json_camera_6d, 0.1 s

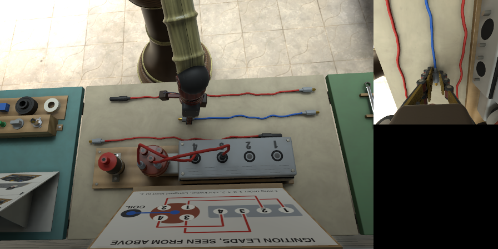R 8 -25 921, -3 33 94, -2 94 -33, 17. Camera 882, -7 -34 -94
{"arm": {"position": [0.008, -0.025, 0.921], "rotation": [0.999, 0.025, 0.020, -0.016, 0.943, -0.333], "gripper": 0.017}}

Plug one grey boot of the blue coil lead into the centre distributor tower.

{"arm": {"position": [0.007, -0.029, 0.904], "rotation": [0.999, 0.054, -0.008, -0.053, 0.932, -0.358], "gripper": 0.000}}
